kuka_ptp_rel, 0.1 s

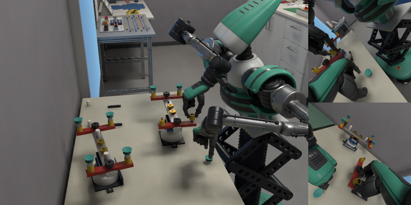R joints 137 -6 -94 101 91 -93 113, 361 153 181, 0 -2 -100, 99 -17 0, 5, tips 16 34 124, 16 63 125, 6 45 62, -11 43 56, -22 41 51. L joints 81 93 -67 123 128 -79 -71, 343 272 87, 0 0 -100, 16 99 0, 29, tips 15 -16 124, 15 -77 125, 7 -43 74, -10 -40 66, -21 -39 59. Torso joints 197. Base. Camera 788 1196 786, -23 -87 -44, -96 27 -3

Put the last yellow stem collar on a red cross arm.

R: PTP_REL {A1 -0.21, A2 0.02, A3 -0.22, A4 0.28, A5 -0.23, A6 0.17, A7 0.27}
R: GRIP(0.0)
